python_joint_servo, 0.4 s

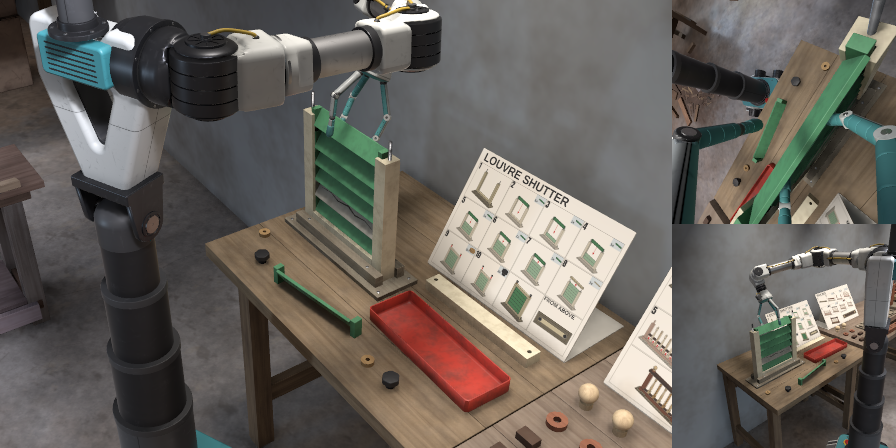R joints 87 30 -97 74 117 -93 67, 551 -132 321, -46 20 -86, 79 -35 -50, 82, tips 0 -37 199, 46 27 200, -44 27 199. Torso joints 512. Base. Camera -870 -965 1206, 71 42 -56, 52 -86 0
arm.servo_j([1.516, 0.521, -1.685, 1.296, 2.046, -1.627, 1.173])
arm.gripper.move(0.082)
arm.move_thumb(0.000, -0.037, 0.199)
arm.move_index(0.046, 0.027, 0.200)
arm.move_middle(-0.044, 0.027, 0.199)
torso.move(0.512)
base.move(0.000, 0.000, 0.000)

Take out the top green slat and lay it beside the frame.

arm.servo_j([1.519, 0.520, -1.683, 1.295, 2.047, -1.630, 1.175])
arm.gripper.move(0.077)
arm.move_thumb(0.000, -0.029, 0.199)
arm.move_index(0.046, 0.026, 0.200)
arm.move_middle(-0.044, 0.026, 0.199)
